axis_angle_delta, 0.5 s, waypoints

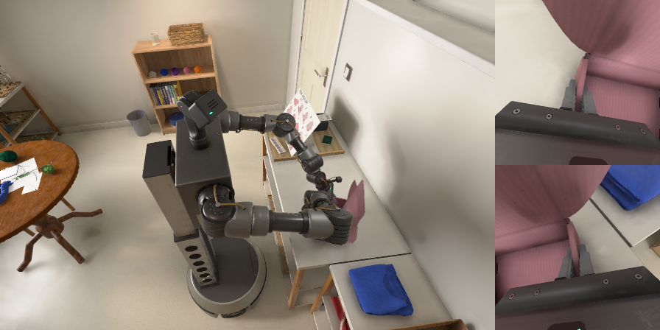R 562 -220 48, 55 -28 -79, -47 -88 -1, 9. L 665 -25 46, 55 -29 -79, -46 -89 0, 9. Base. Camera 107 -677 1127, 10 69 -72, 98 -20 -5

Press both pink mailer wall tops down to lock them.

right position: -0.1 -0.1 -2.5; rotation: -0.29 0.79 -0.53 0.7; gripper: 0.7
left position: 0.0 0.0 -2.5; rotation: 0.23 0.45 -0.86 0.5; gripper: 0.8
base: 0.0 0.0 0.0
